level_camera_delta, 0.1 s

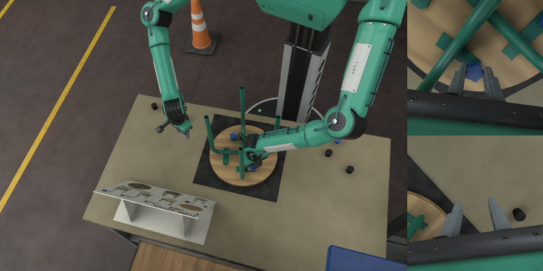R -250 1317 749, 1 100 0, -75 1 66, 43. L 55 1377 599, -1 100 1, 90 1 43, 28. Base. Camera 1431, -10 87 48, 99 12 0

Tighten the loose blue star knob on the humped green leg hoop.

R500500500500500500500 L503504498498560501490 B500500500
